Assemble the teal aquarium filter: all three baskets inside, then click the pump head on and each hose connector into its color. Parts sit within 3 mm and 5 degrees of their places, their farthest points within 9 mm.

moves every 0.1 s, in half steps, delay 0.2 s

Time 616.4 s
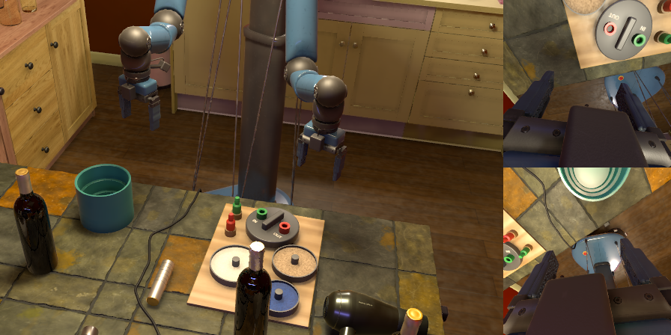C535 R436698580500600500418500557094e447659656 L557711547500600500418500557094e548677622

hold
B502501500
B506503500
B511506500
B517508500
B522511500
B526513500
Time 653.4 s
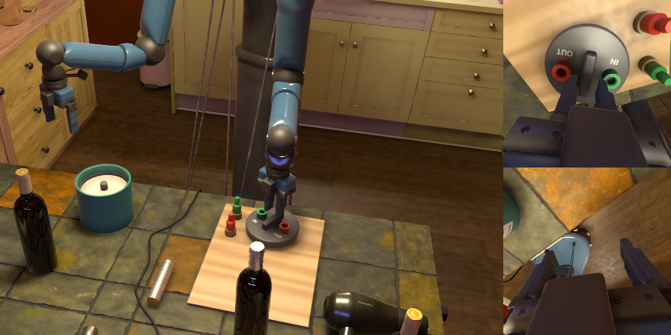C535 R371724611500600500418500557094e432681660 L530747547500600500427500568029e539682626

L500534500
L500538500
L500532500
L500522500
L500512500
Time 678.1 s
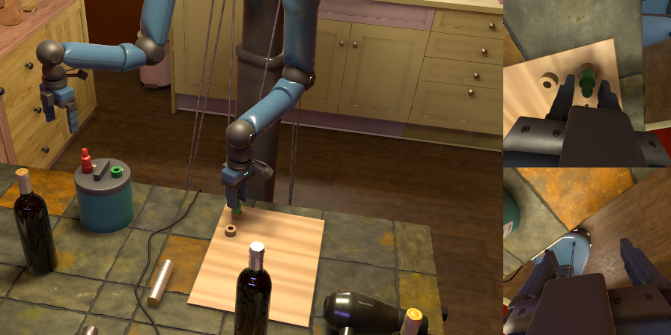C535 R371724611500600500418500557094e432681660 L505752561500600500561500579037e547682628

hold
hold
hold
hold
hold
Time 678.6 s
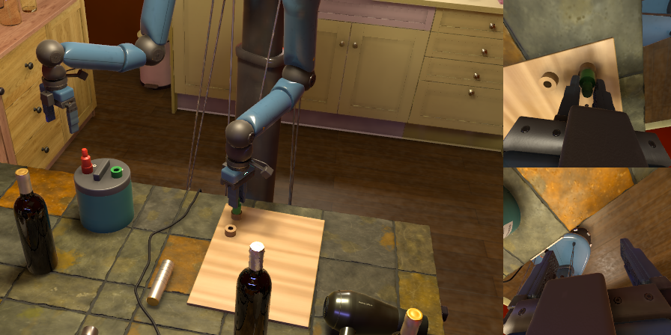C535 R372724611500600500418500557094e432681660 L505752561501600500561500579015e547682628

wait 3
L500484500
L499468501
L490460501
L477458500
L452460496
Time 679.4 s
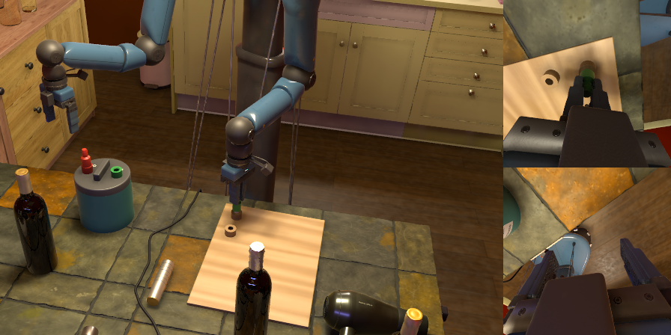C535 R372724611500600500418500557094e432681660 L504747561501600500561500579015e547682628

L428462491
L414462491
L408462494
L408460494
L408458494
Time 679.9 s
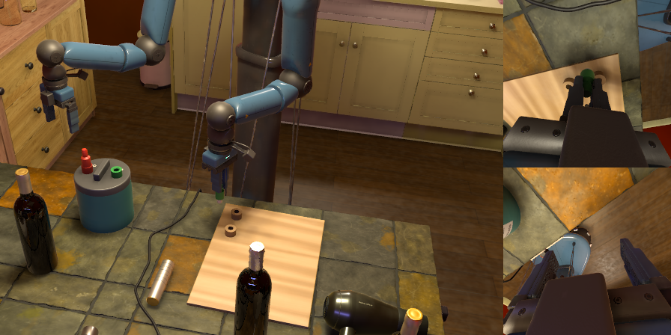C535 R372724611500600500418500557094e432681660 L484735560501600500561500579015e540683616

L410458495
L411456494
L410454492
L411454494
L414450494
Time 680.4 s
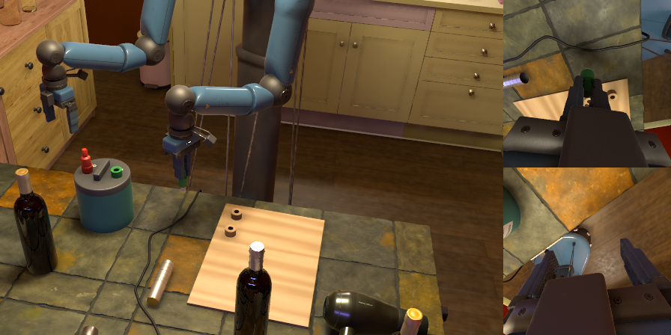C535 R372724611500600500418500557094e432681660 L462725558501600500561500579015e523682603

L415448493
L415448495
L415450498
L419462503
L426476507
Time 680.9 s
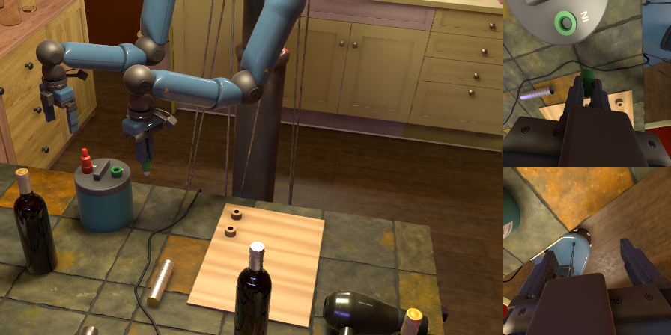C535 R371724611500600500418500557094e432681660 L437711557501600500561500579015e502674593

L445494509
L463508508
L483508505
hold
L500500500
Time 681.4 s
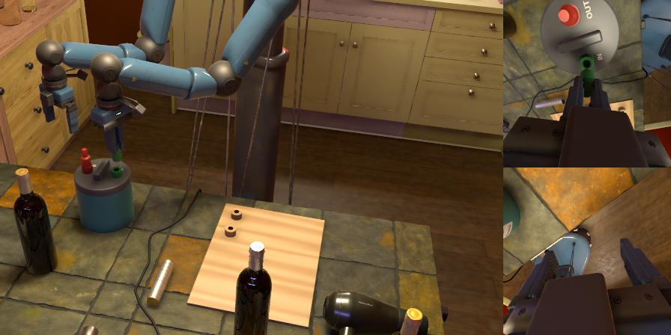C535 R371724611500600500418500557094e432681660 L422708558501600500561499579015e491668591

hold
L500502500
L500508500500500503500
L501518501
L501520501
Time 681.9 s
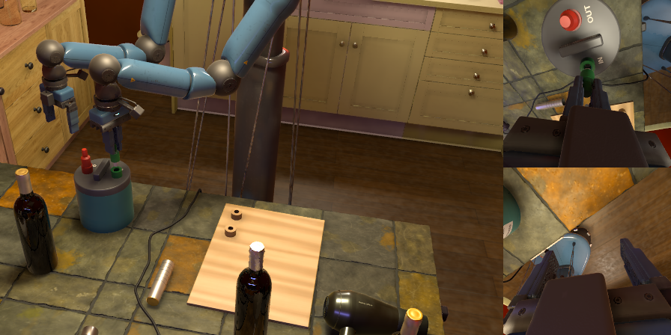C535 R371724611500600500418500557094e432681660 L421709558500600500561500579015e492668592

L501518501
L500520500
L500524500
L500528500
L500530500
